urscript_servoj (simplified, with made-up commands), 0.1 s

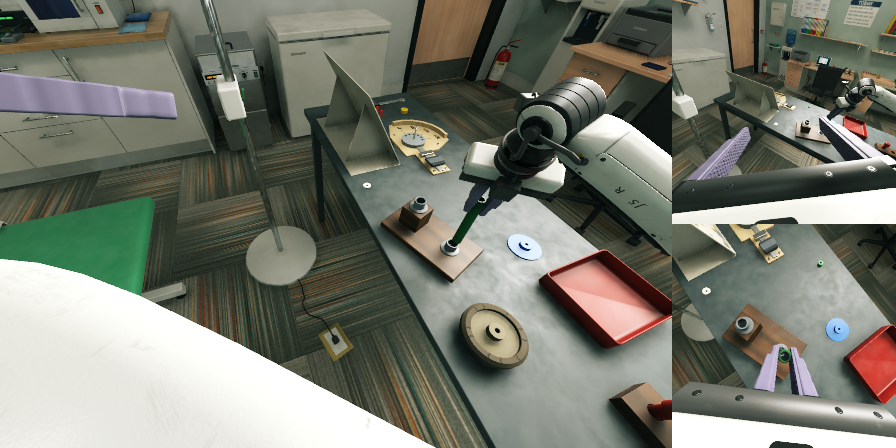R joints 73 20 -66 85 -126 94 56, 596 -91 185, 36 -1 -93, 0 -100 1, 19. L joints 8 47 73 142 -76 107 27, 320 356 432, 85 -36 -39, -26 -92 28, 128. Torso joints 385. Base. Camera 141 31 569, 59 26 -77, 40 -92 0
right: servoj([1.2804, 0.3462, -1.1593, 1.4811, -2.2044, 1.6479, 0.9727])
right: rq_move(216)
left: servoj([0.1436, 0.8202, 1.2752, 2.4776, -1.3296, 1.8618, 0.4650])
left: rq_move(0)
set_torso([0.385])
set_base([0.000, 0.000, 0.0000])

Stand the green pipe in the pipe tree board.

right: servoj([1.2681, 0.3394, -1.1634, 1.4481, -2.2183, 1.6087, 0.9546])
right: rq_move(255)
left: servoj([0.1439, 0.8191, 1.2753, 2.4767, -1.3288, 1.8619, 0.4640])
